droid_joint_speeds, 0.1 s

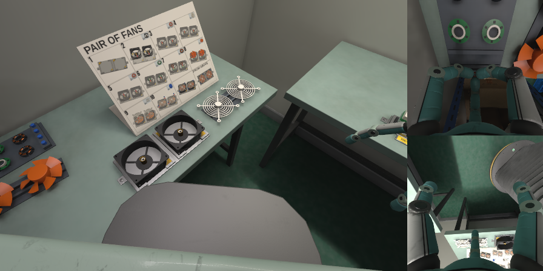R joints 110 80 -91 137 -117 125 91, 297 -354 196, 0 0 -100, -24 97 0, 142, tips 0 -82 147, 71 41 147, -71 41 147. L joints 76 95 -87 74 -115 96 -150, 281 715 64, 0 0 -100, -16 -99 0, 7, tips 0 11 132, 11 -6 132, -10 -6 132. Torso joints 319. Base. Camera 95 7 543, 57 5 -82, 8 -100 0

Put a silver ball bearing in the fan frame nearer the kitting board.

[-0.01, 0.00, 0.00, 0.00, 0.00, 0.00, 0.00, 0.00, 0.000, 0.000, 0.000, 0.000, 0.000, 0.000, 0.000, 0.000, 0.000, 0.11, 0.07, -0.07, 0.92, -0.14, 0.03, 0.84, 1.00, 0.000, 0.000, 0.000, 0.000, 0.000, 0.000, 0.000, 0.000, 0.000, 0.000, 0.000, 0.000, 0.00]
